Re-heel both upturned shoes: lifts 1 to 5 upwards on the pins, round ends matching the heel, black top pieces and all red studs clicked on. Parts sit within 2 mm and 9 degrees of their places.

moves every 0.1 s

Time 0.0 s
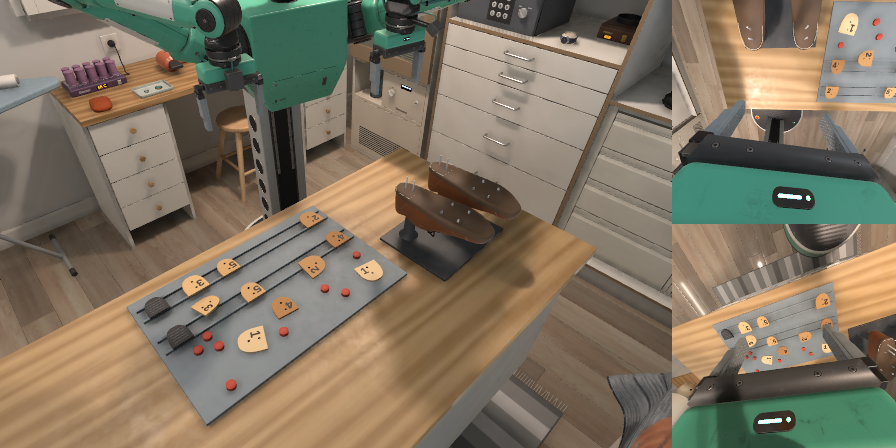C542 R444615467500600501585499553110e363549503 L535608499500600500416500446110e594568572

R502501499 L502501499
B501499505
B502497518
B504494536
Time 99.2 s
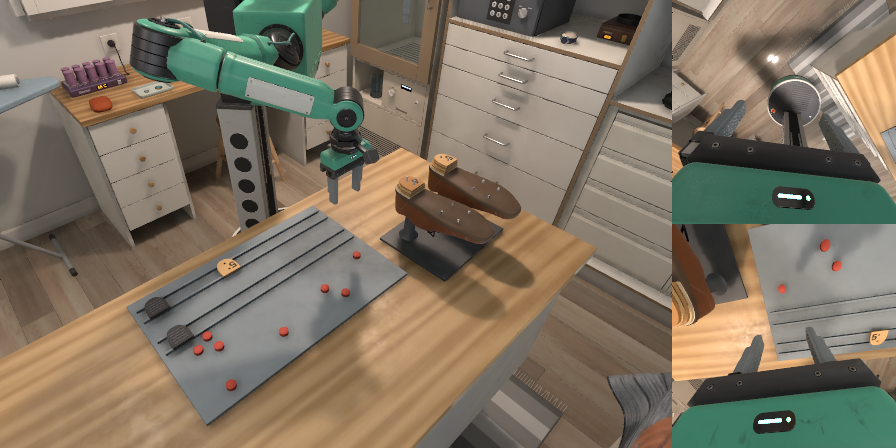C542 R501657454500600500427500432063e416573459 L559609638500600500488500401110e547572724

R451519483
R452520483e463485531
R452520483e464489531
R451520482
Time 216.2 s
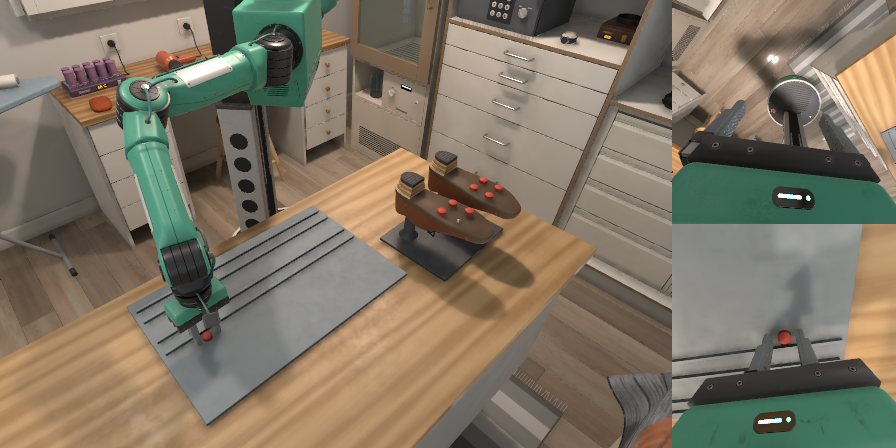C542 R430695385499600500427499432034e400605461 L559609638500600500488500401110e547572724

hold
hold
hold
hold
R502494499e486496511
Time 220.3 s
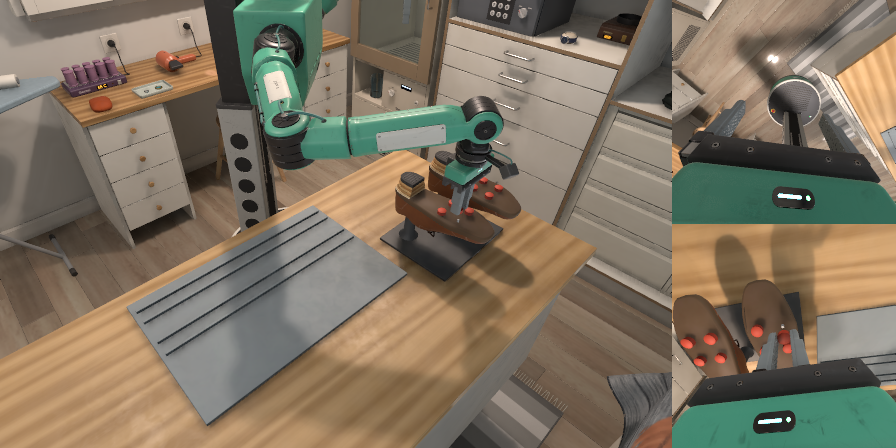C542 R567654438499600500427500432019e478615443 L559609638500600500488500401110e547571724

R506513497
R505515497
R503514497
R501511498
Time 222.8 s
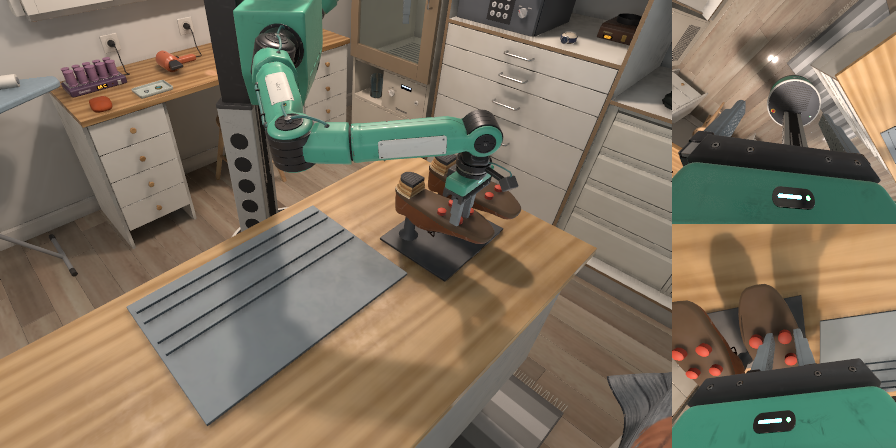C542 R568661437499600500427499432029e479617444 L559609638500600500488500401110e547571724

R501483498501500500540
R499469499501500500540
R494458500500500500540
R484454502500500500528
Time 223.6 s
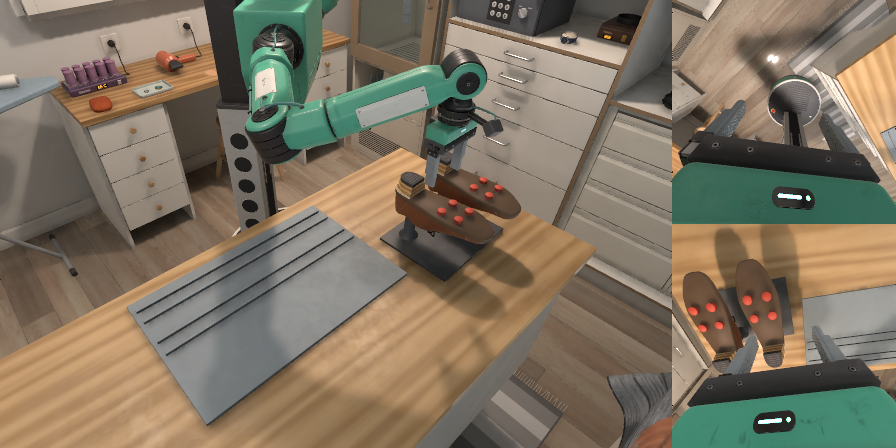C542 R553631441499600500427499432080e468610442 L559609638500600500488500401110e547571724

R458481508
R468487506
R479492503
R491497501
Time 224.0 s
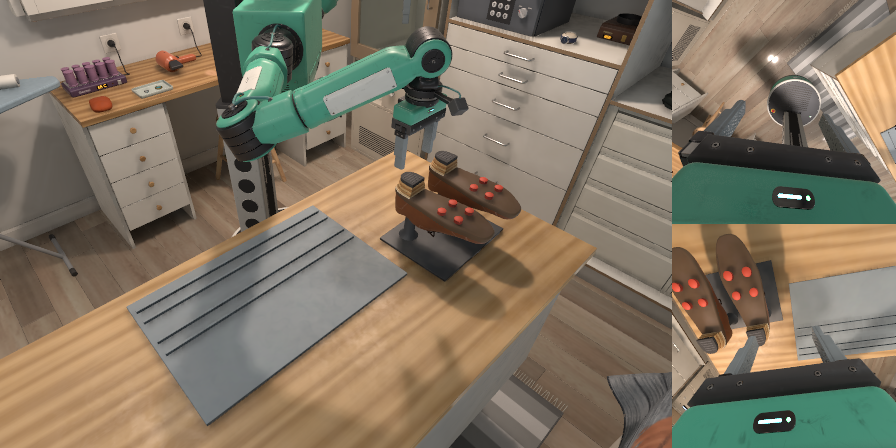C542 R539624444499600500427499432080e456609442 L559609638500600500488500401110e547571724

hold
hold
hold
Re496498501
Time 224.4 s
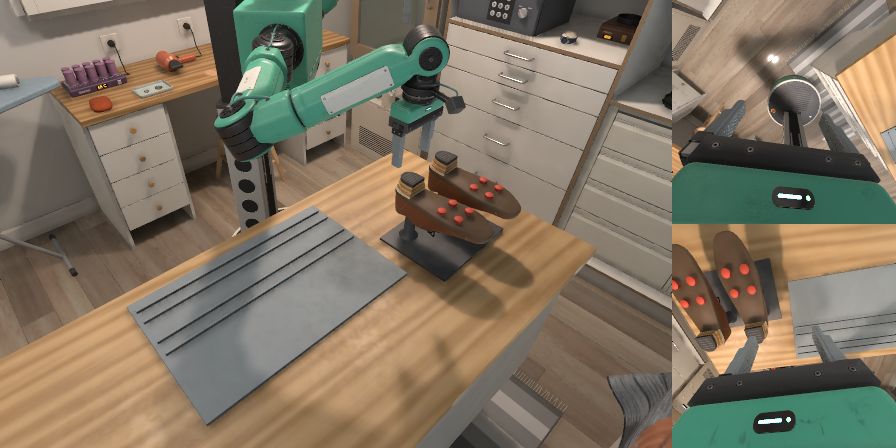C542 R538623444499600500427499432080e456608442 L559609638500600500488500401110e547571724

hold
hold
hold
hold
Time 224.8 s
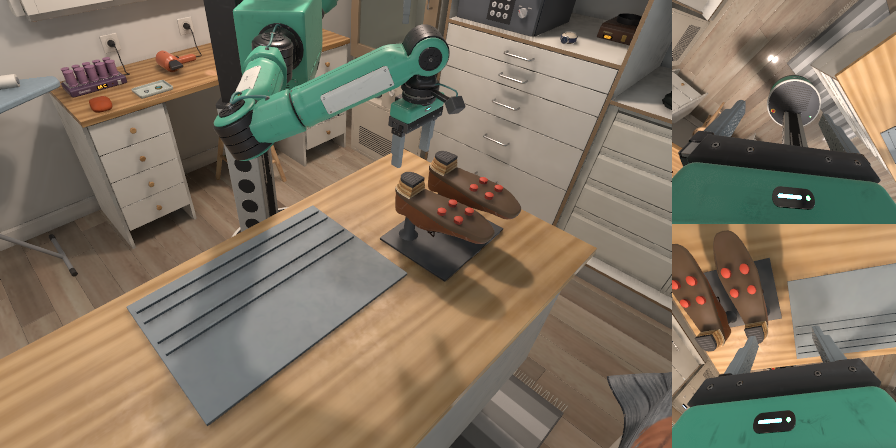C542 R538623444499600500427499432080e456608442 L559609638500600500488500401110e547571724

hold
hold
hold
hold
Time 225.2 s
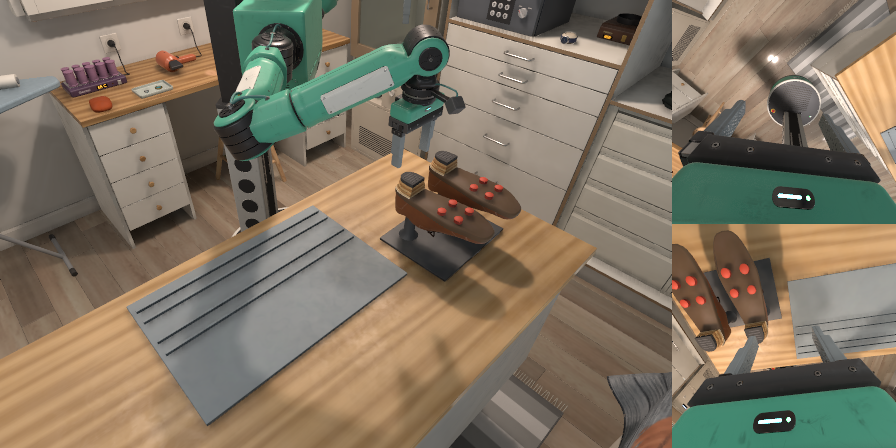C542 R538623444499600500427499432080e456608442 L559609638500600500488500401110e547571724

hold
hold
hold
hold
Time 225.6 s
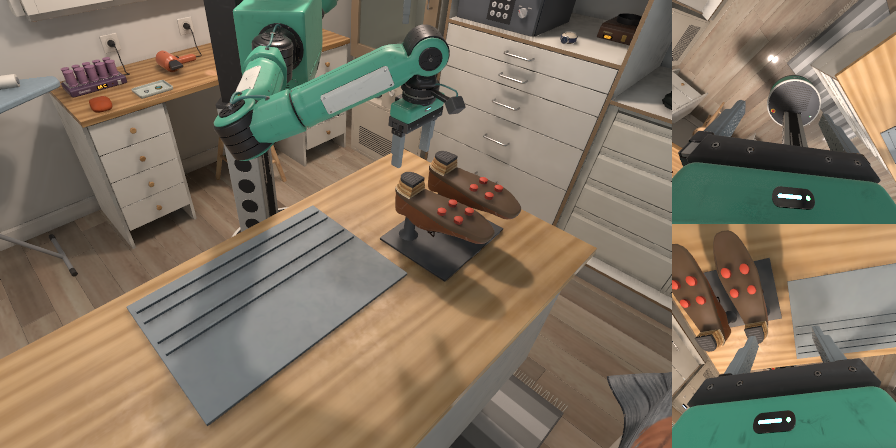C542 R538623444499600500427499432080e456608442 L559609638500600500488500401110e547571724

done
